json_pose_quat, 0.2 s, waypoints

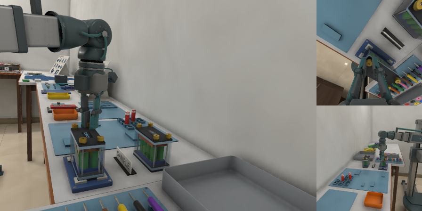R 266 -515 913, 0 0 -100, -77 -64 0, 14. Base. Camera -306 -379 1086, 84 -50 -19, -50 -86 9
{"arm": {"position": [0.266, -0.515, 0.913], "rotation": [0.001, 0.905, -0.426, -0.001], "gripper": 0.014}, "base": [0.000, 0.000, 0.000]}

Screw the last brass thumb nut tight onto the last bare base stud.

{"arm": {"position": [0.268, -0.514, 0.913], "rotation": [0.001, 0.906, -0.423, -0.001], "gripper": 0.022}, "base": [-0.001, 0.000, 0.000]}
